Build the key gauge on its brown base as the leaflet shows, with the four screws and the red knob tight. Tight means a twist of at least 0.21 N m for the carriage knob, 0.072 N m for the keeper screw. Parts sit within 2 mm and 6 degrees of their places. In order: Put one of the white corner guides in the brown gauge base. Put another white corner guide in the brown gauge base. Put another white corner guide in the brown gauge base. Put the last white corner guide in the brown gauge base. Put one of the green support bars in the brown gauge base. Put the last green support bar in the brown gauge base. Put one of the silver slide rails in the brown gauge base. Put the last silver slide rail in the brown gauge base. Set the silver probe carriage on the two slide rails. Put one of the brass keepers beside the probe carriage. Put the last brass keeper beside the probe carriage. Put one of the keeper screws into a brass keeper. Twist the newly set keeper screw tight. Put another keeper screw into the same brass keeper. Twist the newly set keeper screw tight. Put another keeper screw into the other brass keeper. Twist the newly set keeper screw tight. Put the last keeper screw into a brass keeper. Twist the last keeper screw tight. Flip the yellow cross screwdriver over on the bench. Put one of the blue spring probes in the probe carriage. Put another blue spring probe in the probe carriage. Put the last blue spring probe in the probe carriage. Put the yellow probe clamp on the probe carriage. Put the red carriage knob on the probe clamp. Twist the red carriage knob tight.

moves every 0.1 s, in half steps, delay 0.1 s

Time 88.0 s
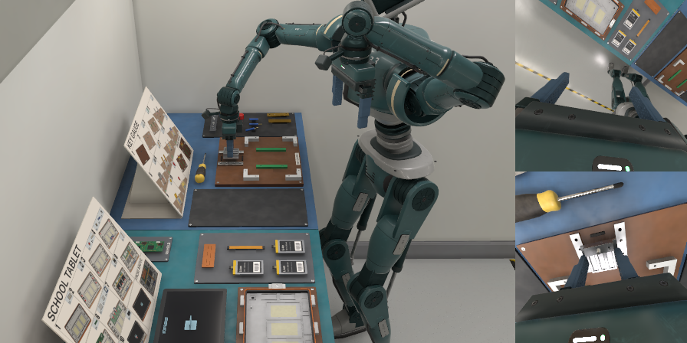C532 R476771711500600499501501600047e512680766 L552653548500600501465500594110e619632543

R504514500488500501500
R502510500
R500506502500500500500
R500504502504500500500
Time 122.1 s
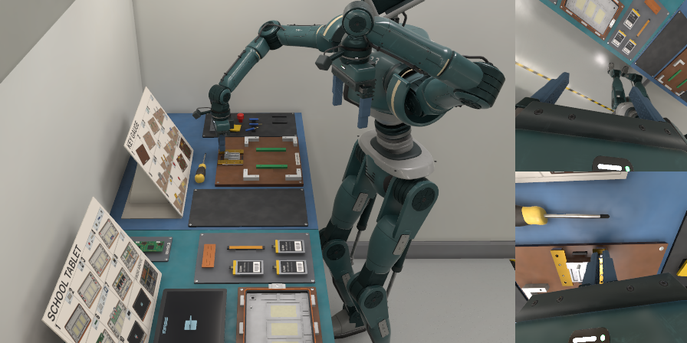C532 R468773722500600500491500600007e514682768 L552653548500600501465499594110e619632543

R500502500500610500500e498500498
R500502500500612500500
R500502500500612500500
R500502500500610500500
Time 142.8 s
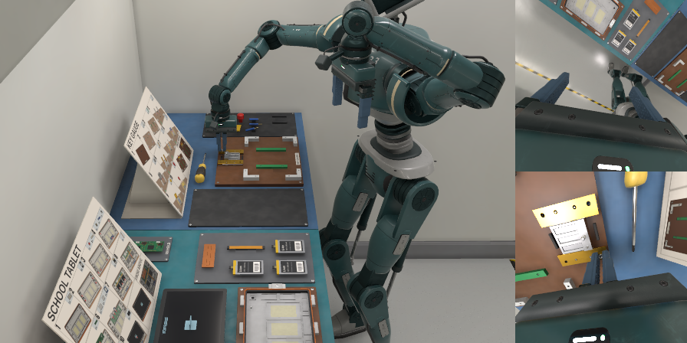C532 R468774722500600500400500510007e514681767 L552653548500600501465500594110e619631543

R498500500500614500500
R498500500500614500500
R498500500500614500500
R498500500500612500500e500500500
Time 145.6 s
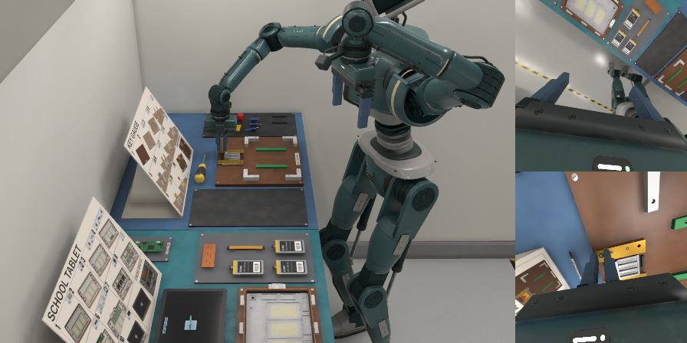C532 R467773721500600500600500506011e515683768 L552653548500600501465500594110e619632543

R500496500500386500500
R500498502500388498500
R500498502500388498500
R500500500500386500500e496494498
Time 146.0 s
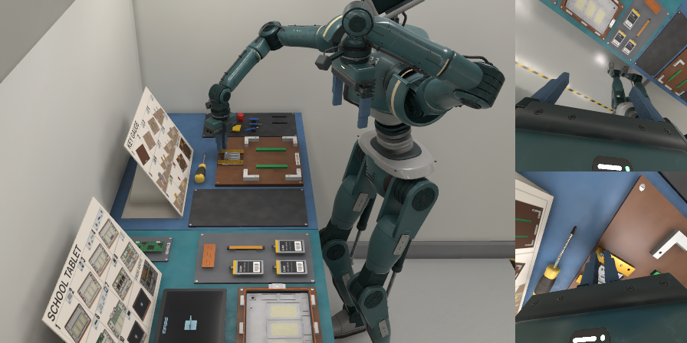C532 R467772722500600500563500577011e515682768 L552653548500600501465500594110e619632543

R500500500500386500500
R500500500500388500500
R500500500500388498500
R500500500500386498500e494494495
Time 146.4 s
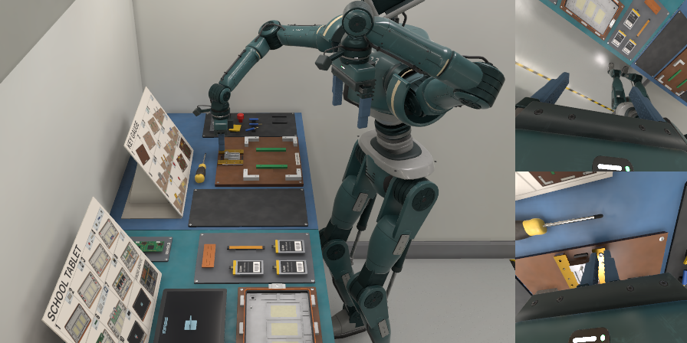C532 R467772722500600500486500599011e514682768 L552653548500600501465500594110e619632543

R500500500500388500500
R498500500498386500500
R500500500500386500500
R500500500500388500500
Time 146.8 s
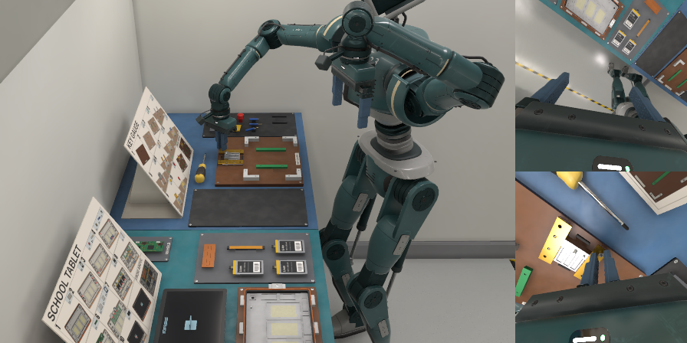C532 R467772722500600500417500556011e514681768 L552653548500600501465500594110e619632543

R500500500500386500500e500494500
R500500500500386500500
R500500500500388500500
R500502500500388500500
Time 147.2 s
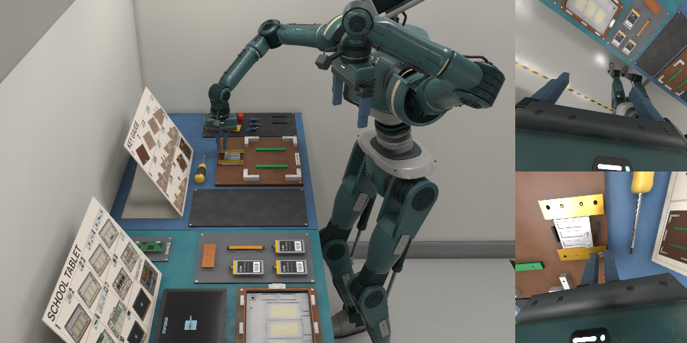C532 R467772722500600500403500477011e514680768 L552653548500600501465500594110e619631543

R500500500500386500500e496494498
R500502500500388500500
R500502498500386500500
R500504500500386500500
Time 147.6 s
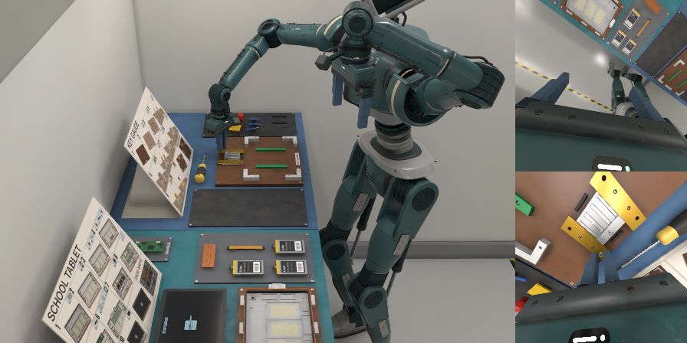C532 R467772722500600500450500413011e513680767 L552653548500600501465500594110e619632543

R500504500500386500500
R500504500500388500500e498496498
R500504500500396500500
R498502500500434500500
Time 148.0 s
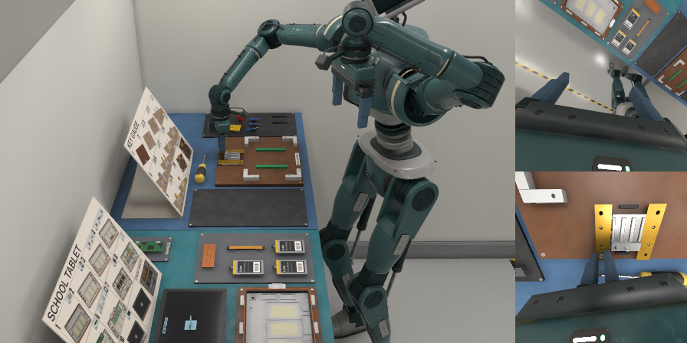C532 R468773722500600500531500405011e513680767 L552653548500600501465500594110e619631543

hold
hold
R502500500500500500488
hold
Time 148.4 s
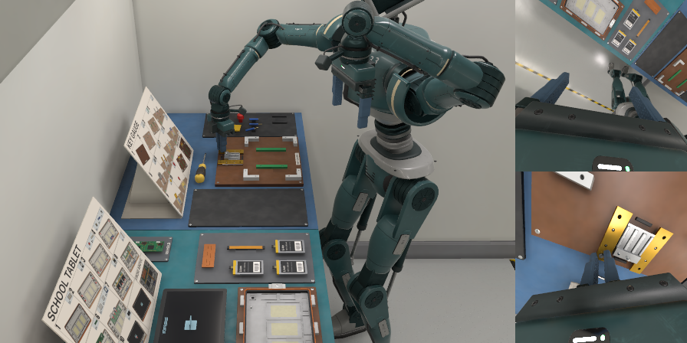C532 R467774722500600500557500418011e513680767 L552653548500600501465500594110e619631543

hold
hold
hold
hold
R500500500500546500500
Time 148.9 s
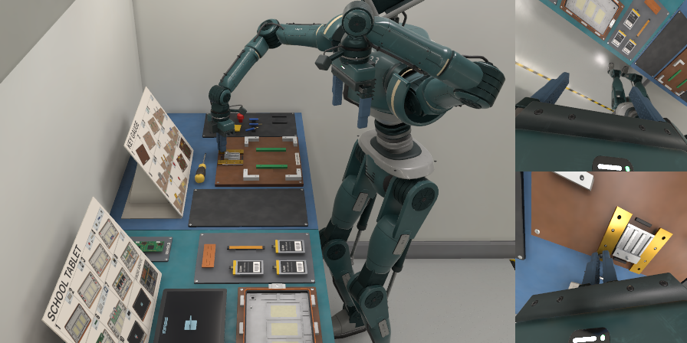C532 R467774721500600500557500418007e513680767 L552653548500600501465500594110e619631543

R500500500500592500500
R500500500500612500500e496496498
R500500500500614500500
R500500500500614500500
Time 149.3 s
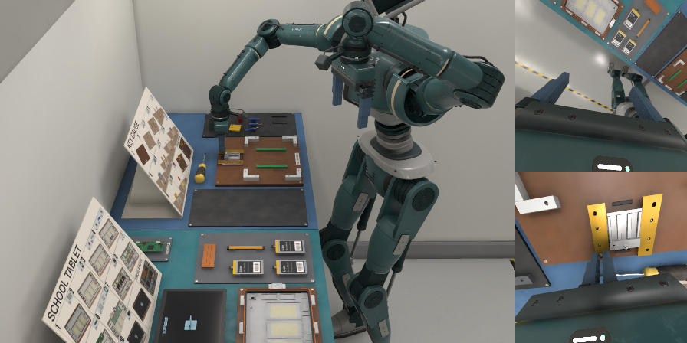C532 R467774722500600500498500400007e513680767 L552653548500600501465500594110e619632543

R500500500500612500500
R500500500500614500500
R500500500500614500500
R500500500500612500500e498498498
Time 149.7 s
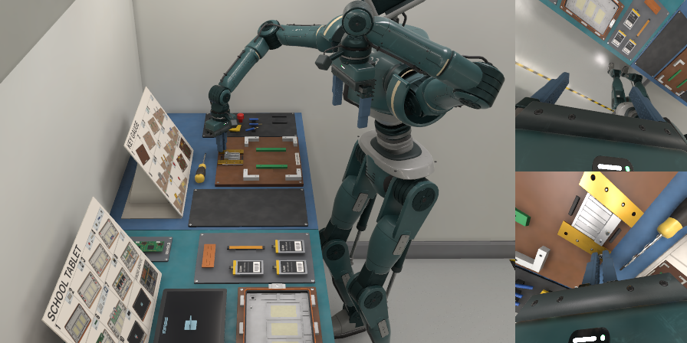C532 R467774722500600500425500434007e513681767 L552653548500600501465500594110e619632543

R500500500500612500500
R500500500500614500500
R500500500500614500500
R500500500500612500500
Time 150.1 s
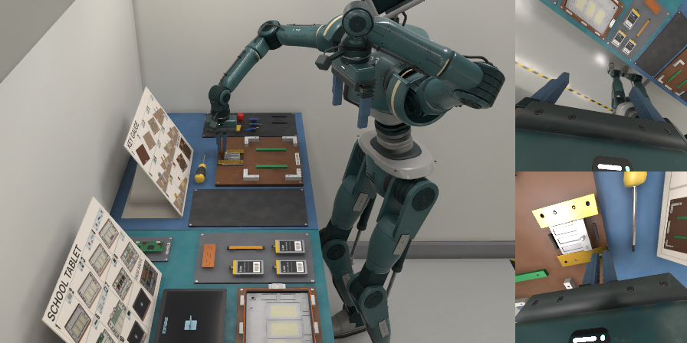C532 R468774722500600500401500511007e514681767 L552653548500600501465500594110e619632543

R498500500500612500500e500498500
R498500500502612500500
R498500500502612500500
R498500500500612502500
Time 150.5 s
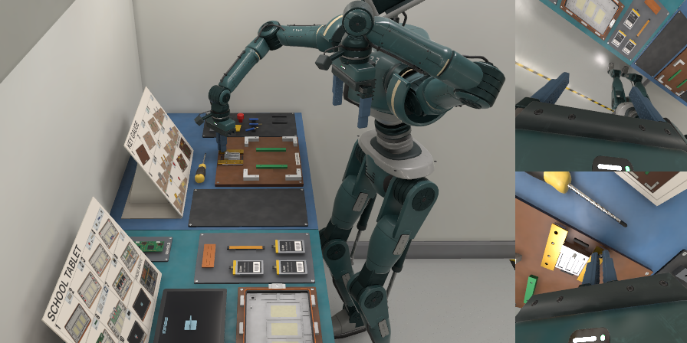C532 R468774722501600500440500580007e514682767 L552653548500600501465500594110e619631543

R498500500500614502500e502502502
R498500500500614502500
R498500500500612500500
R498500500500612500500e500500500
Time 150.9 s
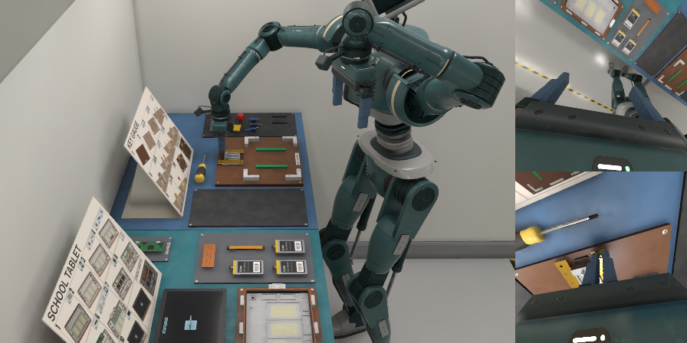C532 R468774722500600500518500598007e514683768 L552653548500600501465499594110e619632543

R498500500500614500500
R498500500502614502500
R498500500502614500500e498500498
R498500500500614500500
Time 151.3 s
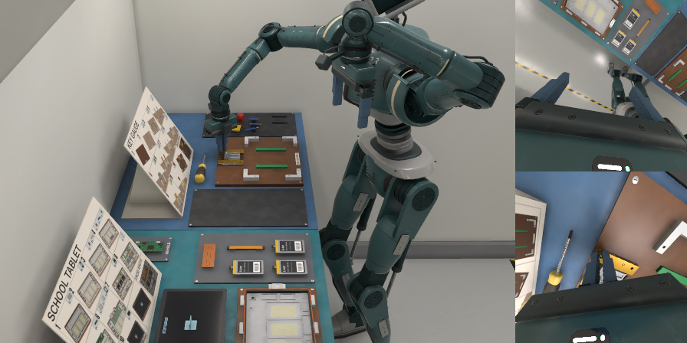C532 R468774721500600500585500553007e514683768 L552653548500600501465500594110e619632543

R498500500500614502500
R500500502502612502500
R500500502500604500510
R500500500500566500505e500500500
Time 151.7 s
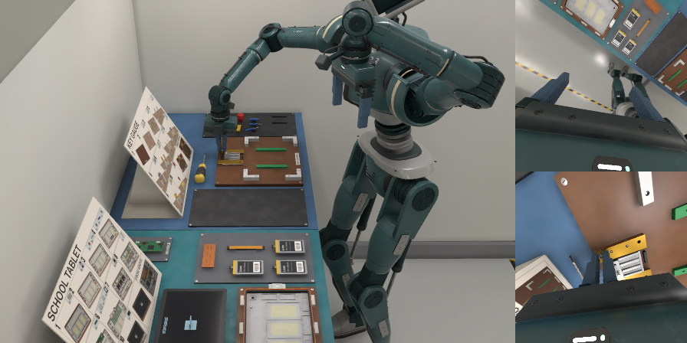C532 R467774721500600500596500474007e515684768 L552653548500600501465500594110e619632543

R500500500
R500500498500504500500
hold
hold
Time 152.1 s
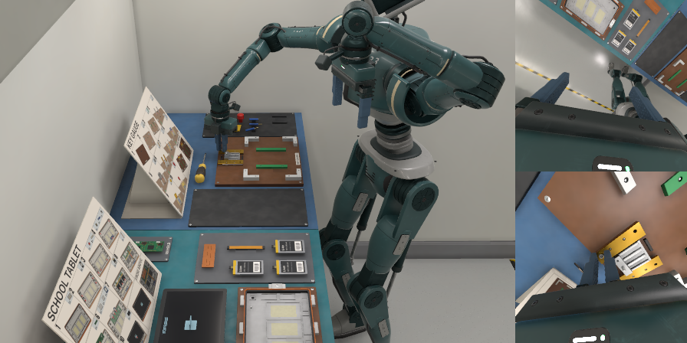C532 R467774722500600500589500455012e515684768 L552653548500600501465500594110e619632543

R500498500500454500500
R500496500500408500500
R500496500500388500500e498492500
R500496500500388500500
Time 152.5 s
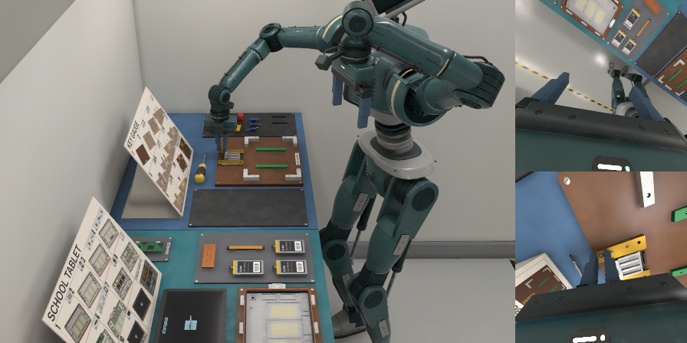C532 R467773722500600500600500496012e515684768 L552653548500600501465500594110e619632543

R500496500500386500500
R500496500500386500500
R500498500500388500500e498492500
R500498500500386498500
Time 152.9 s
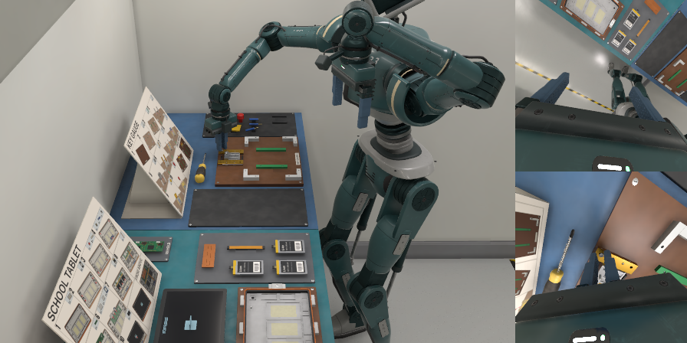C532 R467772721500600500571500570012e515683768 L552653548500600501465500594110e619632543

R500498500500386498500
R500498500500386500500
R500500502500386500500
R500500500500386498500e494494495
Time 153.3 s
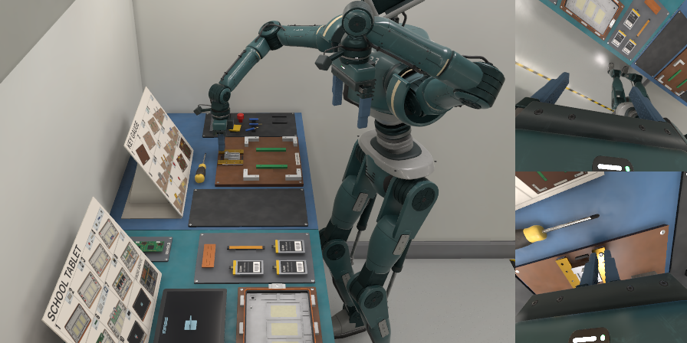C532 R468772721500600500496500600012e514682768 L552653548500600501465500594110e619632543

R500500500500386498500
R498500500498386500500
R500500500498388500500
R500500500500388500500
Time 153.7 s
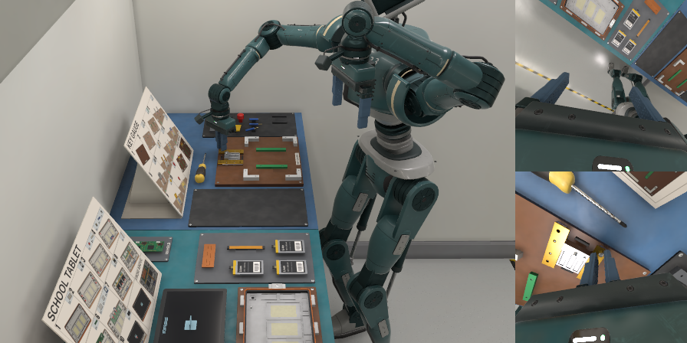C532 R467772722500600500424500565012e514681768 L552653548500600501465500594110e619632543

R500500500500388500500e494494495
R500500500500388500500
R498500500500386500500
R500500500500388500500
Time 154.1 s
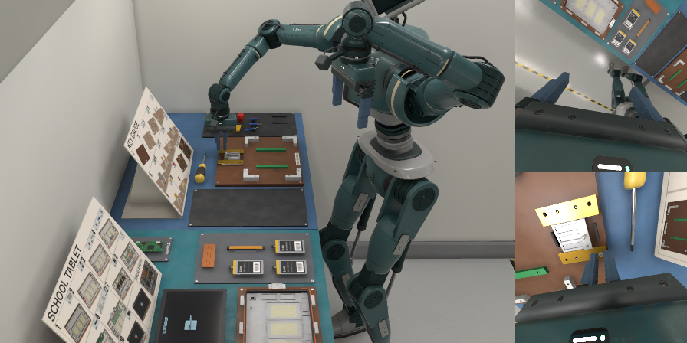C532 R467772722500600500401500488012e514681768 L552653548500600501465500594110e619632543

R500500500500388500500
R500502500500388500500e500494500
R500504500500388500500
R500504500500386500500
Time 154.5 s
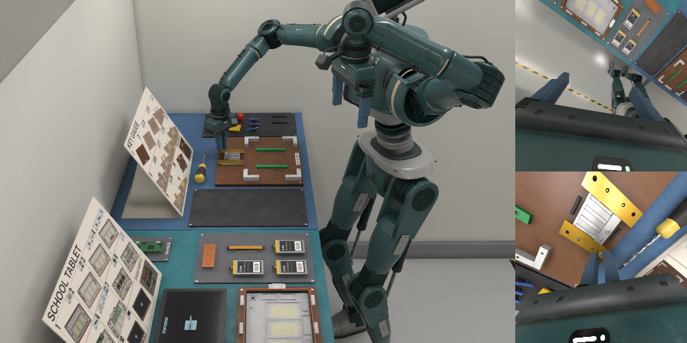C532 R467773722500600500441500419012e514681768 L552653548500600501465500594110e619632543

R502504500500386500500
R500504500500388500500e494496495
R500504500500386498500
R498502500500392498500
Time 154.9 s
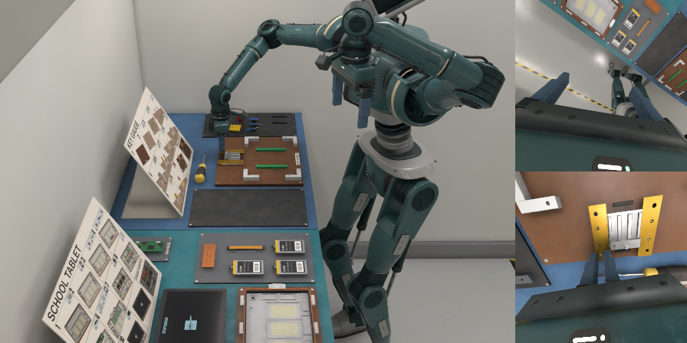C532 R467774722500600500521500402012e513680767 L552653548500600501465500594110e619632543

R500502500498434500500
R500502500498474500500
R502500500500496500500
R500500500500500500488
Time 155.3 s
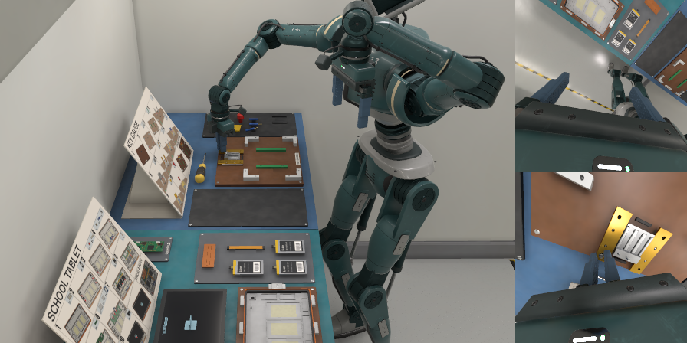C532 R467774722500600500558499418012e513680767 L552653548500600501465500594110e619632543

hold
hold
hold
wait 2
R500502502502544500500
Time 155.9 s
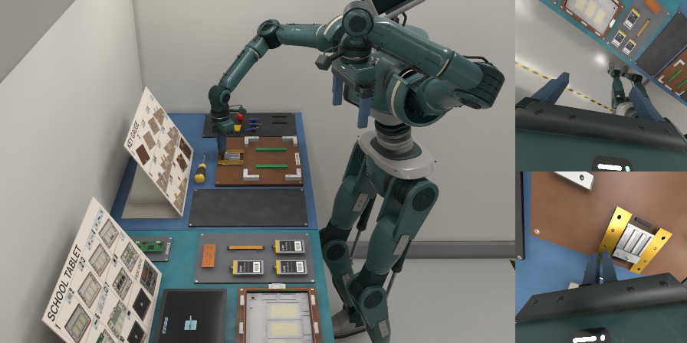C532 R467774721500600500558500418007e513680767 L552653548500600501465500594110e619632543

R500502502502586500500
R500502502500604500500e500498500
R500502500500604500500
R500502500502604500500
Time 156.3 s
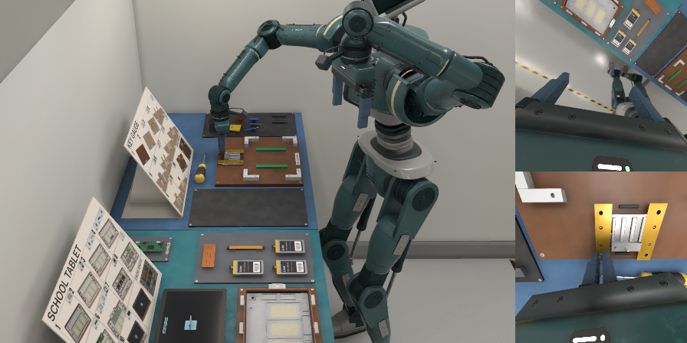C532 R467774722500600500512500401007e513681767 L552653548500600501465499594110e619632543

R500502500502606500500
R500502500500604500500
R500502500500604500500e500498500
R500502500500604500500
